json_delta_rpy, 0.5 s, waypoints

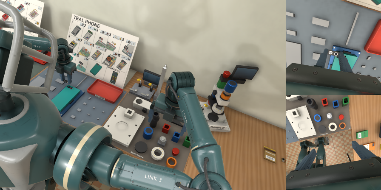R 309 -368 1052, 0 0 -100, 0 -100 0, 110. L 497 222 837, 0 0 -100, 1 -100 0, 34. Base. Camera -194 -404 1675, 68 19 -71, 40 -91 14

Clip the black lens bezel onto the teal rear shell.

{"right": {"position": {"x": 0.1, "y": 0.0, "z": 0.0}}, "left": {"position": {"x": -15.7, "y": -31.1, "z": -7.5}, "rotation": {"roll": 0.0, "pitch": 0.0, "yaw": -0.5}, "grip": 0.22}, "base": {"forward": -0.1, "left": 0.1, "turn_left": 0.0}}
